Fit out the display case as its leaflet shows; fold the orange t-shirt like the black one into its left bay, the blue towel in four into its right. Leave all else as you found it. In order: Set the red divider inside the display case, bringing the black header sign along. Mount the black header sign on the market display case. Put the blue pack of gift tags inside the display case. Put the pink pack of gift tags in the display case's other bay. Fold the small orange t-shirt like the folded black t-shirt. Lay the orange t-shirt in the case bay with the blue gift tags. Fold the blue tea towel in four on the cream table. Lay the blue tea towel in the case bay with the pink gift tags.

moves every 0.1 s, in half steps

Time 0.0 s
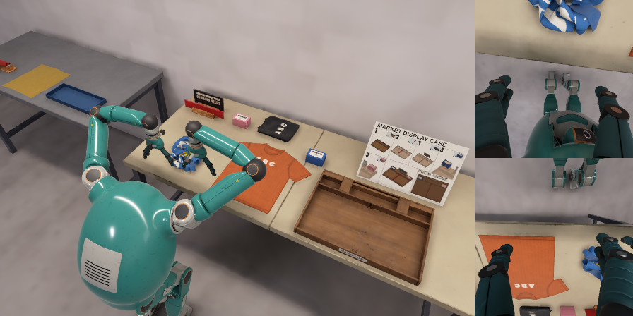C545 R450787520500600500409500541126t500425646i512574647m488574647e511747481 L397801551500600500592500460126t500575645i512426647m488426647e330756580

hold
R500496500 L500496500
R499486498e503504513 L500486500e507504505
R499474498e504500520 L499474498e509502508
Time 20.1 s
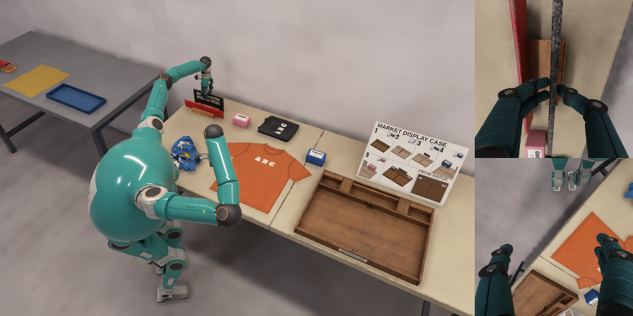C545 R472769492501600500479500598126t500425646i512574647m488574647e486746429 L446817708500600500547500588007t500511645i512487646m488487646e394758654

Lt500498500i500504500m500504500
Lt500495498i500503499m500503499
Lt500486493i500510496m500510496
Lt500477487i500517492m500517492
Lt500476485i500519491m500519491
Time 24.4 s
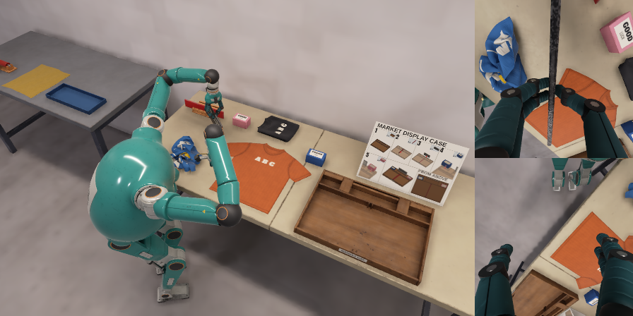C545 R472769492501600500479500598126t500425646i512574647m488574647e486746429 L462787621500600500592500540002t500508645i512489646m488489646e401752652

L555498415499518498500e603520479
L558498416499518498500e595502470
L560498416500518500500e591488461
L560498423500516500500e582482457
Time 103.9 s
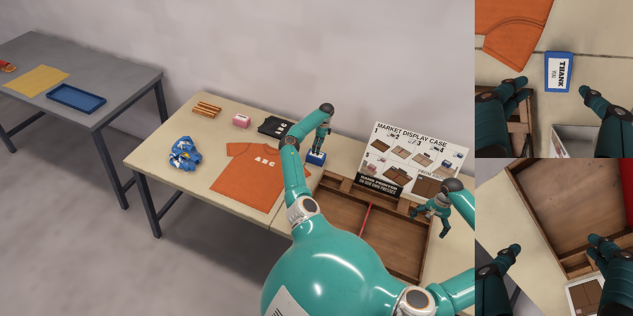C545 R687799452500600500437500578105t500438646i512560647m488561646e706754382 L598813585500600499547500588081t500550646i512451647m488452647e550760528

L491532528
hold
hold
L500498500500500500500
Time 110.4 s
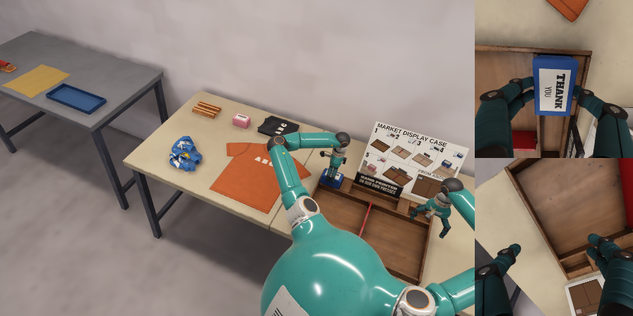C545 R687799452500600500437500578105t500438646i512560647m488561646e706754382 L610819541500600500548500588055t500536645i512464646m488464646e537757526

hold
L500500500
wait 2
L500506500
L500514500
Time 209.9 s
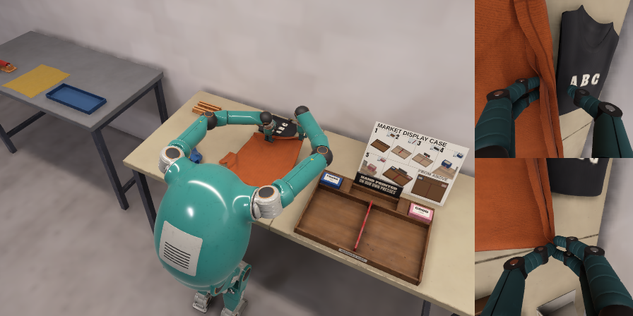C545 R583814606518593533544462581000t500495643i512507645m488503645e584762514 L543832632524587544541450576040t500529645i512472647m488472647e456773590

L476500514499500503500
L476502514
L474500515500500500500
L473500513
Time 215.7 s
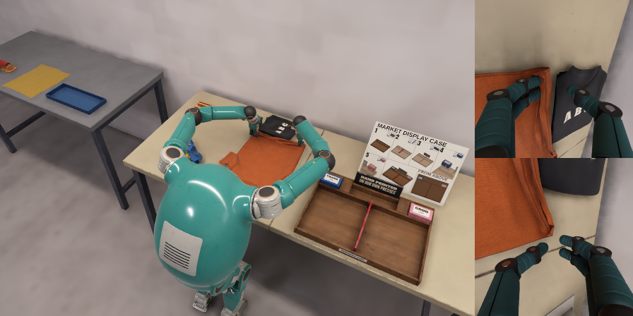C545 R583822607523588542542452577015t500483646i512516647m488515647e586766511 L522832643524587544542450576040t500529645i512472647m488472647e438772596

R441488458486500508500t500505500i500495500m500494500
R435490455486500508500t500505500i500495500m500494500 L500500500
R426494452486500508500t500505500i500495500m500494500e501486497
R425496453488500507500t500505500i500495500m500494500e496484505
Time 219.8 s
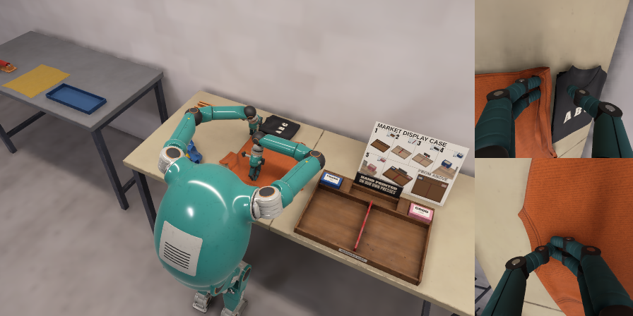C545 R514837552489597479547524585000t500496645i512503645m488502646e578774519 L522832643524587544542450576040t500529645i512472647m488472647e438772596

R489504485
R488504484
R488504484
R488504484498500501500
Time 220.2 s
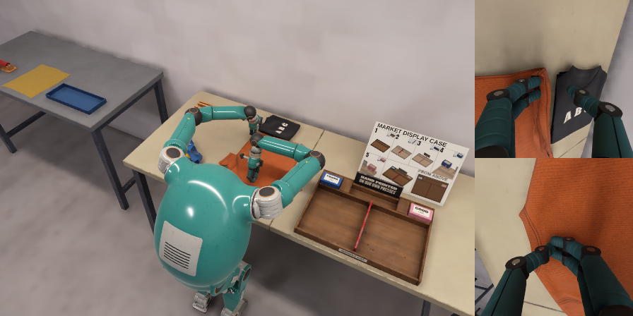C545 R511837549489597479547524585000t500496645i512503645m488502646e578774519 L522832643524587544542450576040t500529645i512472647m488472647e438772596

R488504484
R487504482
R486504483
R487504485
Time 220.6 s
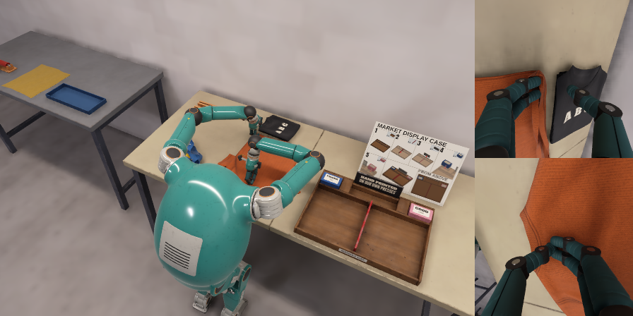C545 R509837546489597479547524585000t500496645i512503645m488502646e578775519 L522832643524587544542450576040t500529645i512472647m488472647e438772596

R491504489
hold
hold
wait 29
R495504491498500501500
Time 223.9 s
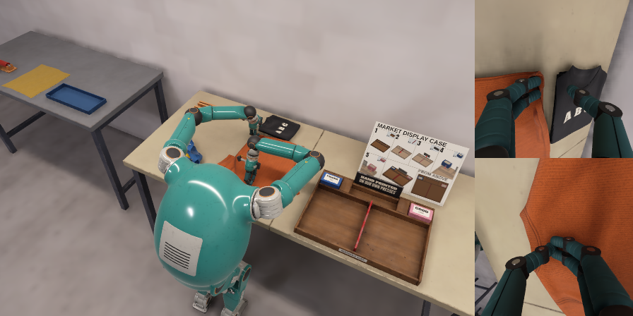C545 R508837544489597478547524585000t500496645i512503645m488502646e578775520 L522832643524587544542450576040t500529645i512472647m488472647e438772596

R489504485
R488504484497500502500
R489504485497500502500
R488504484497500502500
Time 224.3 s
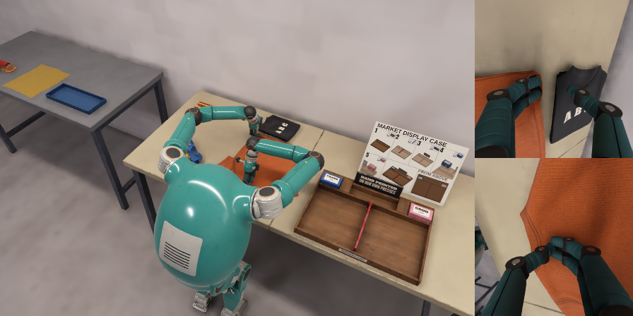C545 R506837542488597477547526584000t500496645i512503645m488502646e578775520 L522832643524587544542450576040t500529645i512472647m488472647e438772596

R488504484495500503500
R487504485
R487504485497500502500
R488504484497500502500
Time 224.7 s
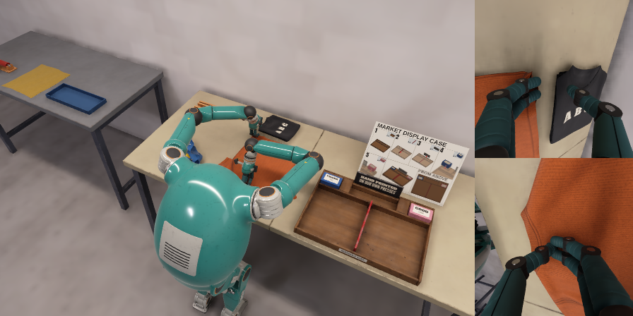C545 R503837538486596474546529584000t500496645i512503645m488502646e577776520 L522832643524587544542450576040t500529645i512472647m488472647e438772596

R489504485497500502500
R488504484497500502500
R487504485495500503500
R487504485
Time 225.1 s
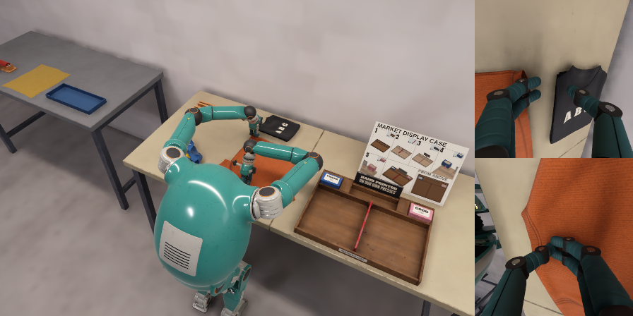C545 R501837535485595472546532583000t500496645i512503645m488502646e577777521 L522832643524587544542450576040t500529645i512472647m488472647e438772596

R489504485497500502500
R494504490
hold
hold
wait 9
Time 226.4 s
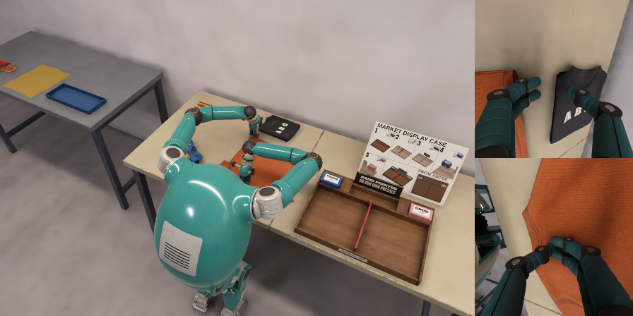C545 R500837533484594470545534583000t500496645i512503645m488502646e576778521 L522832643524587544542450576040t500529645i512472647m488472647e438772596

R503480501503494501500t500506497i500497499m500495498e503478501 L496484498499504503500i500501500
R506460506505488501500t500498499i500505500m500504500e504468500 L493470495498510508500t500496499i500503499m500503499
R508458509508484502500t500486501i500515502m500516501 L492466493496512509500t500497500i500503500m500503500
R508468509508482502500t500479501i500520501m500519500 L493476492496514509500t500498500i500502500m500502500
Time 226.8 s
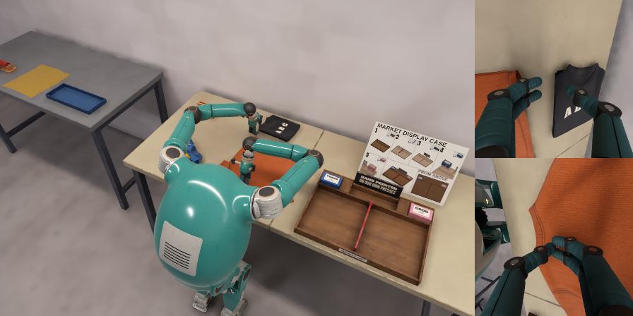C545 R501831534485595473539531587000t500492644i512508646m488506646e577773521 L521827642522588541548453574035t500527645i512474646m488474646e437769596

R509478511506476503500i500517501m500519500 L494488494495516507500t500495499i500504499m500504499
R510484513505468501500m500511500 L494490497495516507500t500499500i500501500m500501500
R511488512505466501500 L494492497497516506500t500496499i500503499m500503499
R511490512505466501500 L495492496497516506500t500502501i500499501m500500501
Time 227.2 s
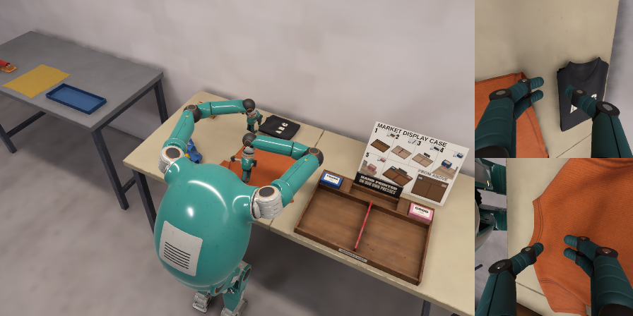C545 R503827537490596475518527595032t500475645i512524647m488523646e576771521 L520824641522591535559459569031t500524645i512477646m488476646e437767596

R511490512505466504500 L494494494495516507500
R512490514505466504500 L494494497495516507500t500502501m500499501
R513490515505466501500 L492494498495518507500
R513490515505466501500 L494494497495518507500
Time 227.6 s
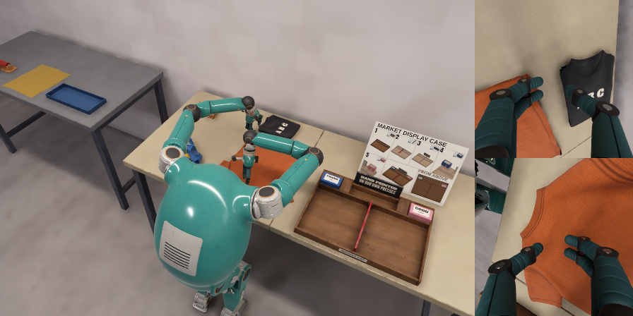C545 R506825540494597476493523597033t500474645i512525647m488524646e576770522 L518823640521593529570465562033t500525646i512475647m488476647e437766596

R512490514505468501500 L495494496495516507500
R515492514505468501500 L495494496495516507500
R516492516505466504500 L494494494497516506500
R516494516505466504500 L494496497497516506500
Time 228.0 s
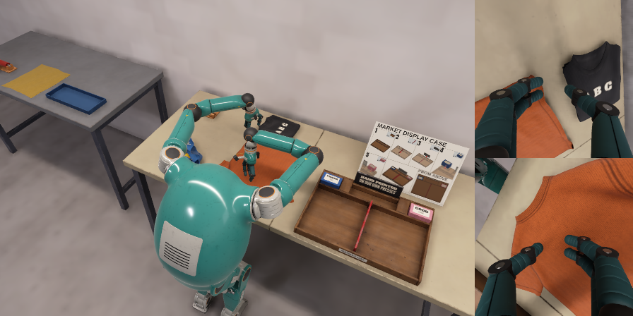C545 R509823543497598479472519594033t500474645i512525647m488524646e576769521 L517822639520595524578470555033t500525646i512475647m488476647e437766596

R516494516505466501500 L494496497495518507500
R517494518505466501500 L494496497495518507500
R520494519506468503500 L495496496495516507500
R520494519505468504500 L496496498495516507500
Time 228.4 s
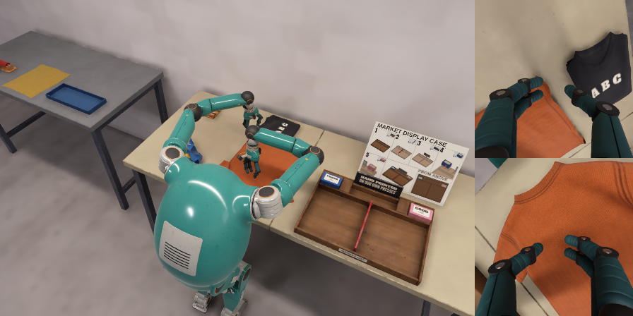C545 R512822547500598482448515584033t500474645i512525647m488524646e577769521 L516821638517597519586476545033t500525646i512475647m488476647e438765596

R520494519504466502500 L496498498495516507500
R520496519505466501500 L495498499497516506500
R521496520506466503500e506490494 L494498497495516507500
R521496520506466503500 L496496498495518507500
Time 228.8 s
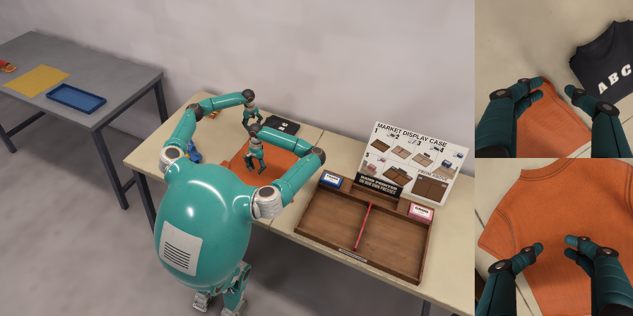C545 R517821551502599487426510567033t500474645i512525647m488524646e578768519 L515820637514598512592483534033t500526646i512475647m488476647e441765595

R522496522505466501500 L496498498496518509500
R522496522505466501500 L496498498497516506500
R523498524506466503500 L496498500497516506500
R525498523506466503500 L496498500495516507500
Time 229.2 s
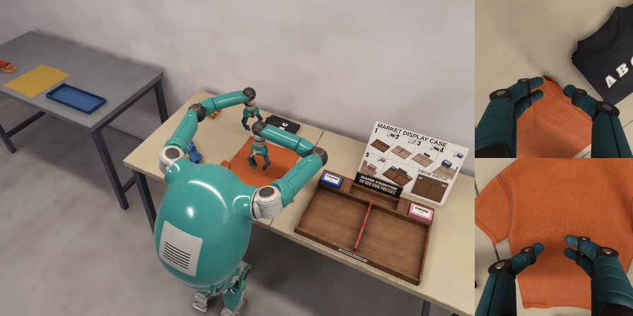C545 R522820556502600492411506546033t500474645i512525647m488524646e580768518 L514820636510599508597489522033t500526646i512475647m488476647e444765594

R527498524504466502500 L497500499495516507500
R526500525504468502500 L497500499495518507500
R527500526506468503500 L496498500495518507500
R527498526506466503500 L497500499497516506500
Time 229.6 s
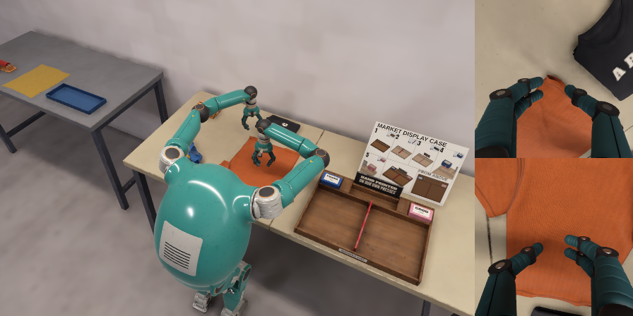C545 R528820562502600496403502523033t500474645i512525647m488524646e582768516 L513819636505600503599495509033t500526646i512475647m488476647e448764593

R529498527505466501500 L497500499498516508500
R528500525505468501500 L498500501496516509500
R518500515503480501500
L500500500
